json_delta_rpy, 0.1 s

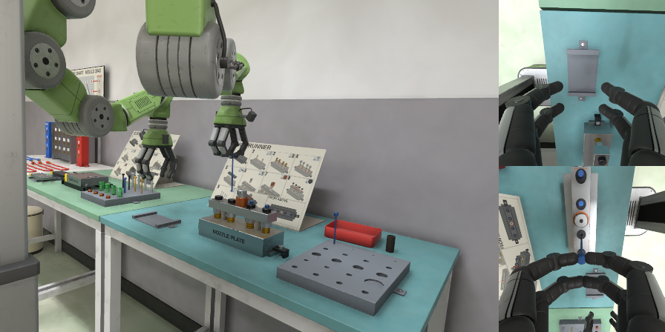R 494 82 207, 0 0 -100, -100 0 0, 6, tips 18 -11 130, 18 11 131, -18 6 130, -18 -4 130. L 433 336 128, 0 0 -100, 100 0 0, 54, tips 18 35 147, 18 -35 147, -18 -35 147, -18 35 146. Base. Camera -197 -546 299, 78 62 -12, 63 -78 6

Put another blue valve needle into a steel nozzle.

{"right": {"position": {"x": 0.1, "y": 0.0, "z": -1.5}, "grip": 0.00}}
